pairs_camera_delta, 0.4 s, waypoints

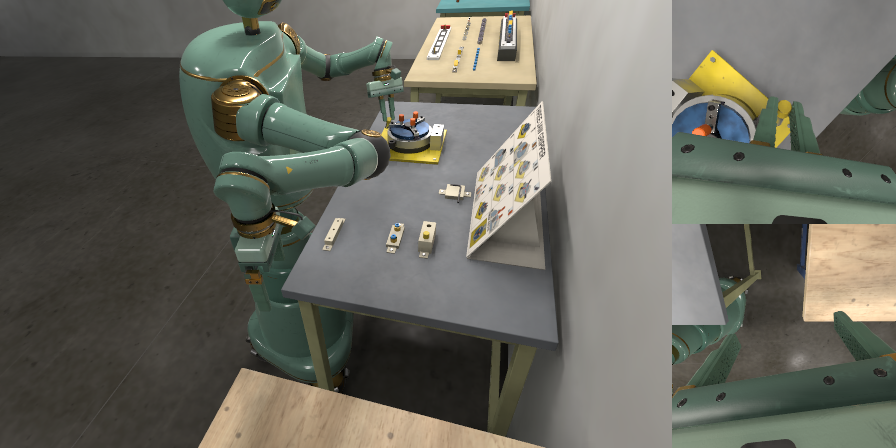R -115 97 742, 10 77 63, -9 64 -77, 110. L 178 -361 1404, 17 94 31, -97 21 -9, 16. Base. Camera 805, -10 -77 -63

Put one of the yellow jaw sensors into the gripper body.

R: position x=+0 y=+0 z=+0 | L: position x=+13 y=-92 z=+111 rotation rx=-18.7 ry=-2.9 rz=-9.5 grip=-16
